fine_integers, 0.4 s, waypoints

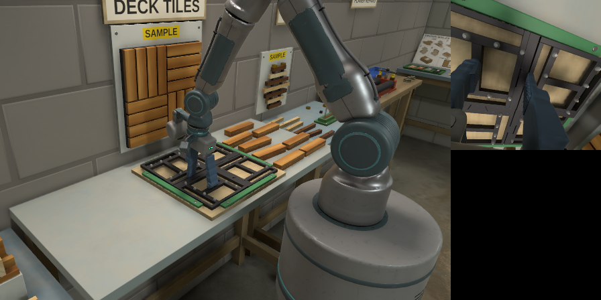R 497 66 36, 14 -2 -99, 99 0 14, 76. Base. Camera -194 740 582, 58 -69 -43, -75 -66 5
49734,6577,3644,21413,21400,1312,7620,0,0,0

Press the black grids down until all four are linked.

50259,6161,5835,20204,22535,1780,7564,-16,-28,-5
